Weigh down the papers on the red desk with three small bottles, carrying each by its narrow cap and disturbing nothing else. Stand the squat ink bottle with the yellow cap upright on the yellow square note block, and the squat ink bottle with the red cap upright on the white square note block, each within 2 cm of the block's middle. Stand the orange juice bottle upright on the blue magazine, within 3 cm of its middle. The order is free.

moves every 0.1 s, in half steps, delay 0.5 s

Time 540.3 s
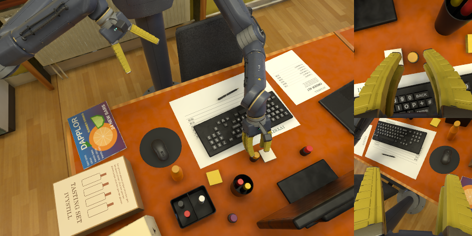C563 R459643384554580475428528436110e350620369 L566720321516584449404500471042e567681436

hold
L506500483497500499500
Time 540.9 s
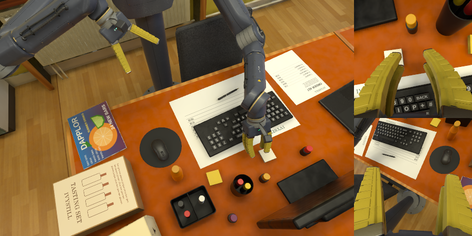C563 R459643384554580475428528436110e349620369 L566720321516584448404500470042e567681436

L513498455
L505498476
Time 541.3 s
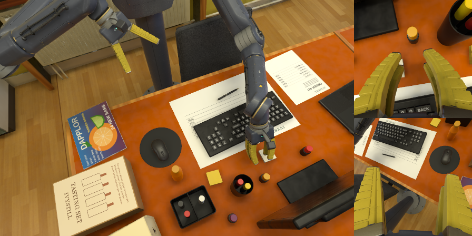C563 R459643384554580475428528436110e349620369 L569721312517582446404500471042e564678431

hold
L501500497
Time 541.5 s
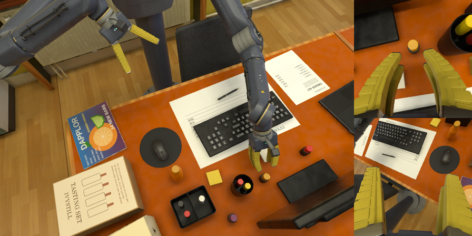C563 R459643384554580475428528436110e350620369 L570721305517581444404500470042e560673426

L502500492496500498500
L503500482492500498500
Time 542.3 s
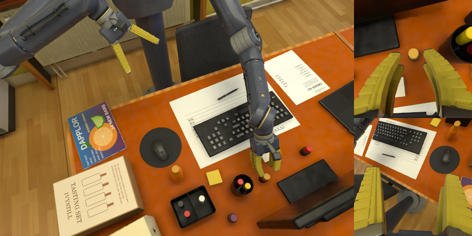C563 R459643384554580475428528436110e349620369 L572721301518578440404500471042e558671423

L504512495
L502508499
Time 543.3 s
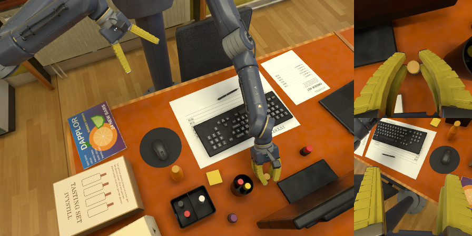C563 R459643384554580475428528436110e349620369 L574728294520573435404500471023e548666415

L500438500500502500500
L493422504500506500500
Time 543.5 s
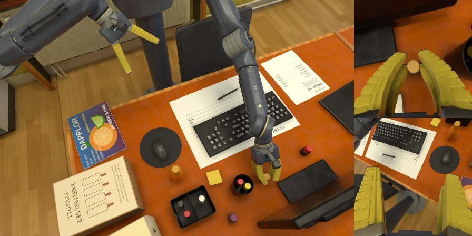C563 R459643384554580475428528436110e349620369 L574728294520573435404500471021e548666415

L470424520500510500500
L441440538501512502500
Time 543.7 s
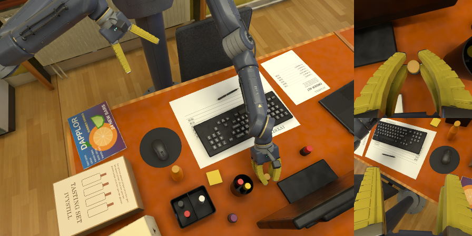C563 R459643384554580475428528436110e349620369 L574728294520573435404500471021e548666415

L419466548501512502500
L409488550501512502500
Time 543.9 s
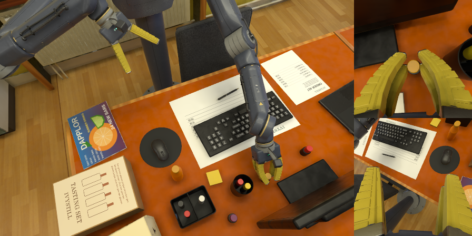C563 R459643384554580475428528436110e349620369 L574723294520573435404500471021e551667416

L400502536500512500500
L393502515500512500500
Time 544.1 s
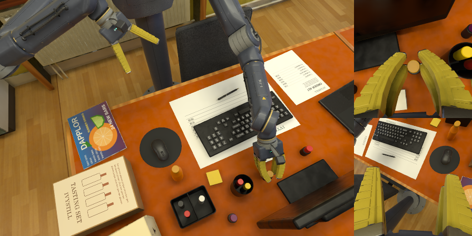C563 R459643384554580475428529436110e349620369 L573714294519573434404501473021e555666418

L389504494501512502500e453516484
L394508482501512502500e442508474
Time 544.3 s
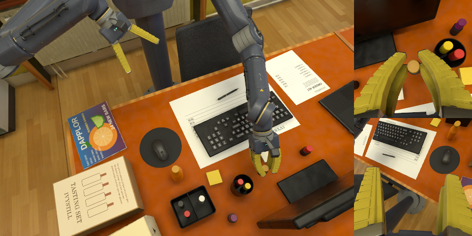C563 R459643384554580475428529436110e349620369 L565708299516573434403501477021e560670423

L403520481501512502500e446508476
L415528486500510500500
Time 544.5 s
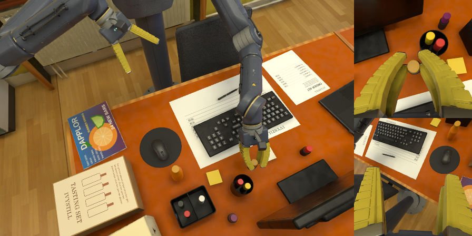C563 R459643384554580475428529436110e349620369 L555708304513573433402500481021e562675428

L439532495
L465528500
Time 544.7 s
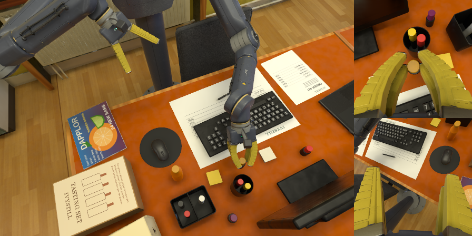C563 R459643384554580475428529436110e349620369 L544708305510573432401501486021e559678428

L485518502
L496506500500502500500
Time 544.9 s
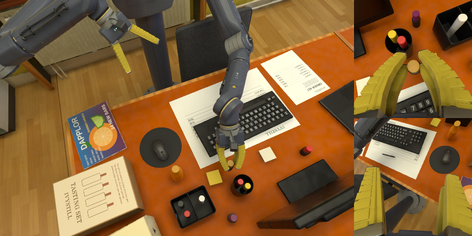C563 R459643384554580475428528436110e349620369 L533709302507573432401500490021e553679425

hold
hold
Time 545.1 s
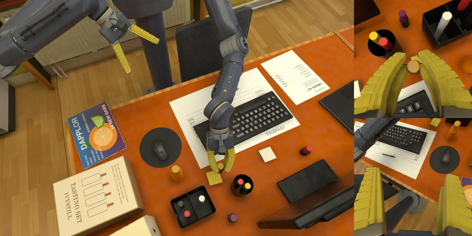C563 R459643384554580475428528436110e350620369 L524713301505573432400500493021e548680423

L501508490
L502520480
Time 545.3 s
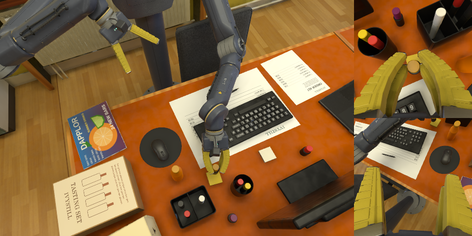C563 R459643384554580475428528436110e350620369 L521716301505573432400500493021e545681423

L501530474
L500536477
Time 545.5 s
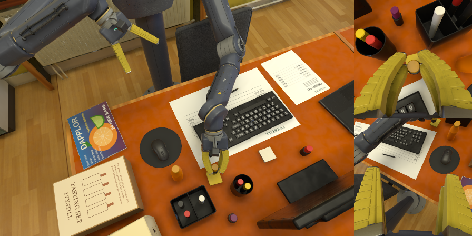C563 R459643384554580475428528436110e349620369 L521716301504573432400500494021e545681423

L502532487
L500524496
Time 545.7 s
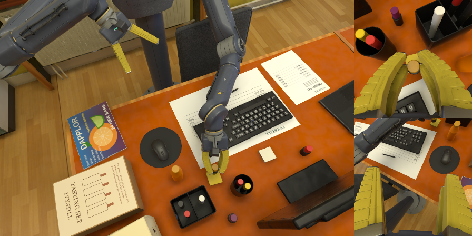C563 R459643384554580475428528436110e349620369 L521716301504573432400500494021e545681423

L500514500
L500506500500500500520
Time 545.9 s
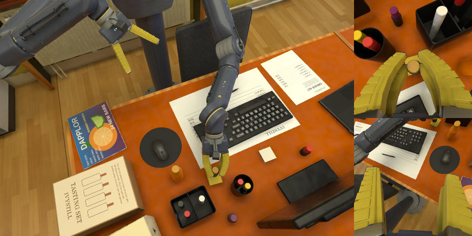C563 R459643384554580475428528436110e349620369 L521719298504574432400500494021e543680422

L500502500
hold
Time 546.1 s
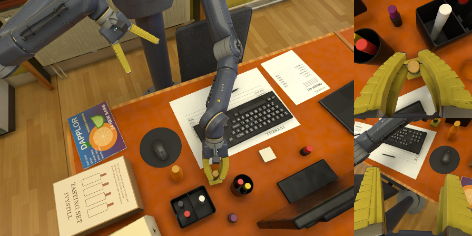C563 R459643384554580475428528436110e350620369 L521723296504574432400500494021e541679420

hold
hold
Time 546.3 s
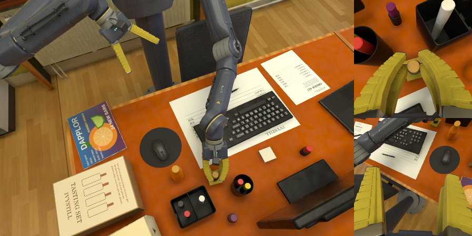C563 R459643384554580475428528436110e350620369 L521725296504573432400500494021e540679420

hold
hold
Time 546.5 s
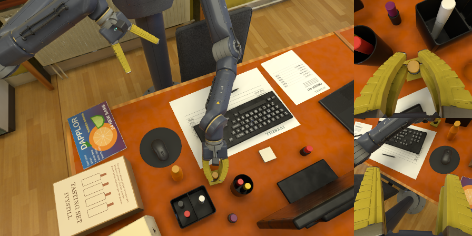C563 R459643384554580475428528436110e349620369 L521725296504573432400500494021e540679420

hold
L500484504
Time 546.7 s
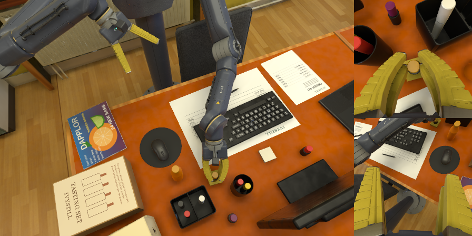C563 R459643384554580475428528436110e349620369 L521725296504573432400500494025e540679420

L501464509500498500500
L503440512500496500500
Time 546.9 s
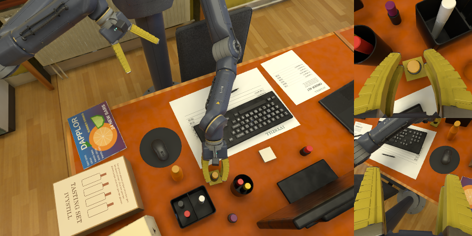C563 R459643384554580475428528436110e349620369 L521725296504573432400500494042e540679420

L510428517501494502500
L545440524503490501500
L584462527504486500500
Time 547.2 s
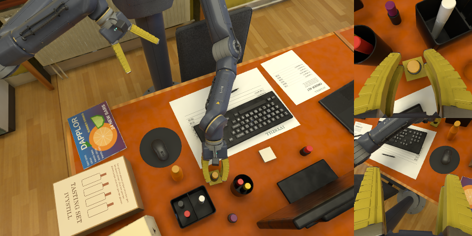C563 R459643384554580475428528436110e349620369 L521725296504573432400500494042e540679420

L602482527504484502500e549500524
L606492525504486502500e548502525
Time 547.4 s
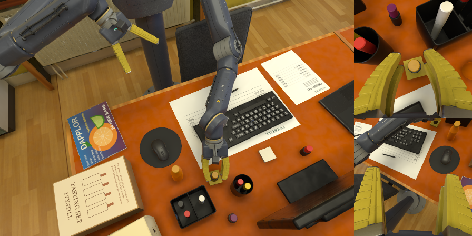C563 R459643384554580475428528436110e349620369 L521722297505573432400500493042e541679420

L604498526504486500500
L606496525503484501500
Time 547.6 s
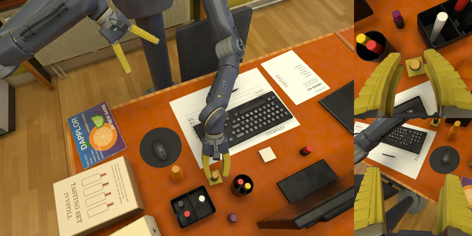C563 R459643384554580475428529436110e349620369 L522714298506573432400500491042e544679421

L606496525503484501500
L607498527503486501500
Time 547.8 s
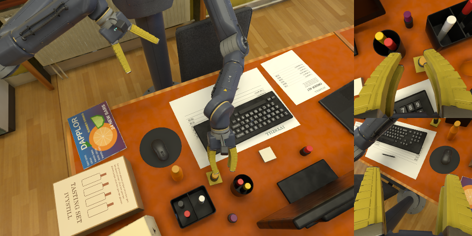C563 R459643384554580475428529436110e349620369 L533709302510574434401500485042e552678424

L606498525504486500500
L604498526505486501500
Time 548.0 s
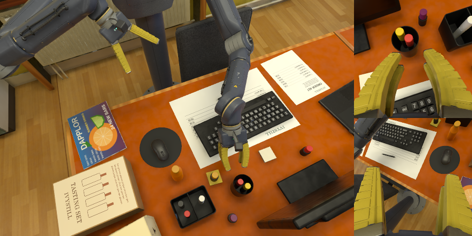C563 R459643384554580475428529436110e349620369 L542709305512575435402499481042e554678426

L606496525504484502500
L606498525503484501500
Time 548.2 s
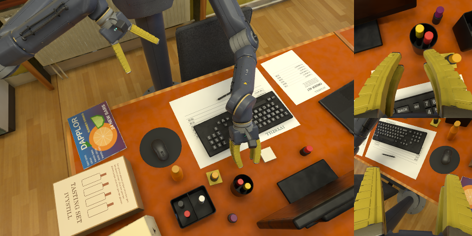C563 R459643384554580475428529436110e349620369 L553708307515576437403499475042e560678428

L604500526503486501500
L604504526503486501500
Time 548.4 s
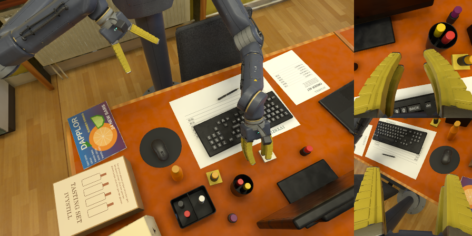C563 R459643384554580475428529436110e349620369 L564708311519577438405499470042e565677431

L604516526504486500500e521488511
L599528525504486500500e513492506
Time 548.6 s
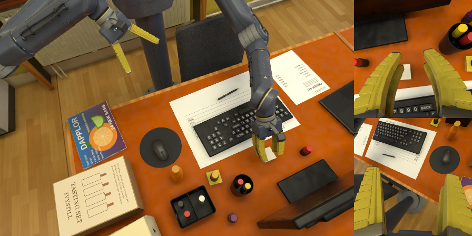C563 R459643384554580475428529436110e349620369 L576708313521578441406499465042e569675433

L586542523503488501500
L573548521500492500500
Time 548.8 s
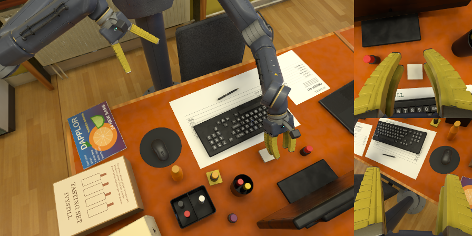C563 R459643384554580475428528436110e349620369 L590707317525579444409499459042e575672436

L550544514
L531534509502498499500
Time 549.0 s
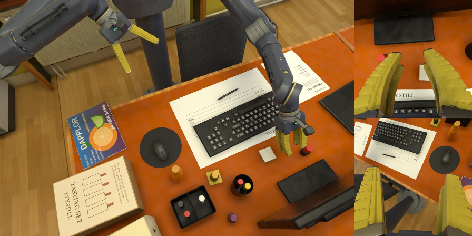C563 R459643384554580475428528436110e349620369 L599708319527579445411499455042e577671437

L512520504
hold
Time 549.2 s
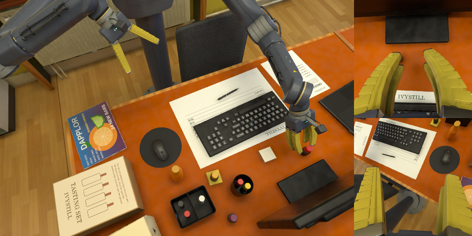C563 R459643384554580475428528436110e349620369 L609711322529580448413500451042e578670438

hold
hold
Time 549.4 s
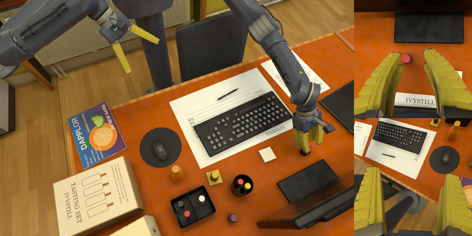C563 R459643384554580475428528436110e349620369 L617716325530581449415499448042e579669438

L503508493
L506518490
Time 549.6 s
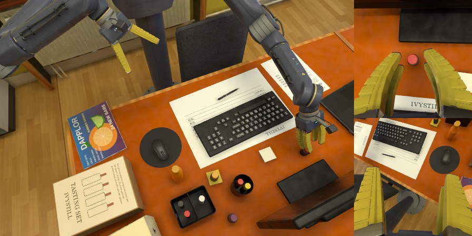C563 R459643384554580475428528436110e349620369 L621720326531581450415500447042e579669438

L508526486
L511530487
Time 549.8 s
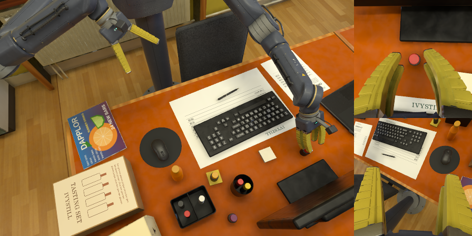C563 R459643384554580475428528436110e349620369 L622720326531581450415500447042e579669438

L508526486
L506520490499500498472
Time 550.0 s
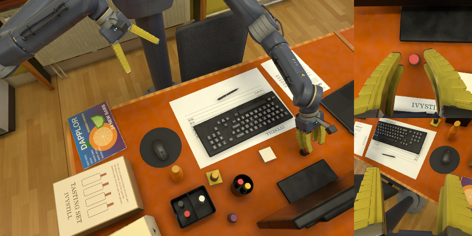C563 R459643384554580475428528436110e349620369 L621720326531581450415500447042e579670438

L503510493
L502508499
